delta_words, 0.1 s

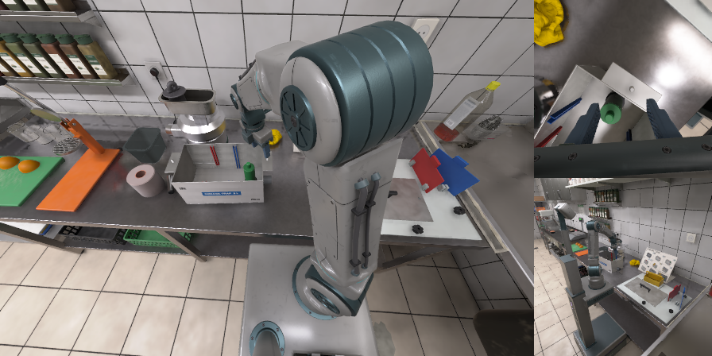R -22 472 469, 13 98 12, 65 1 -76, 60. Base. Head 3 54. Camera 705, 0 81 58, 100 0 0

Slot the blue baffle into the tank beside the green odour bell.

R right 52 up 18 away 1 tipaway 1 cw 2 tipright 1 B500500500
